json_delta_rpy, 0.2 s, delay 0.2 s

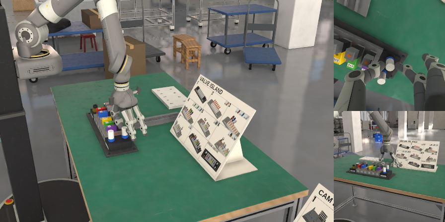R 310 -451 94, 1 0 -100, 30 -95 0, 25, tips 0 -24 175, 30 95 177, 0 25 178, -30 95 176. Base. Camera -181 -1741 809, 43 80 -42, 88 -47 0

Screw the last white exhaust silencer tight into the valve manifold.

{"arm": {"position": {"x": 1.0, "y": -0.5, "z": 0.4}, "rotation": {"roll": 0.0, "pitch": 0.1, "yaw": 25.4}, "grip": 0.20, "index": {"index_x": 0.0, "index_y": 15.7, "index_z": -9.1}, "ring": {"ring_x": 0.0, "ring_y": 13.8, "ring_z": -8.6}}}
